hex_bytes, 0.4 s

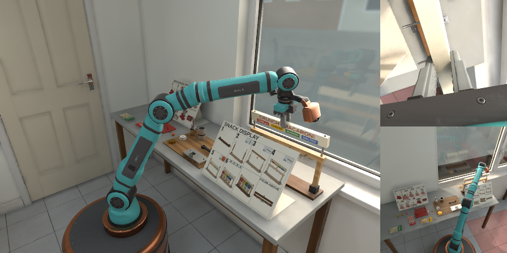R 428 486 1055, 16 98 13, 78 -21 59, 19. Base. Camera 779, -1 42 91, 100 2 0

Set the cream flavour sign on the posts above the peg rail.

7FA80F84E8778037FFFFF800800800
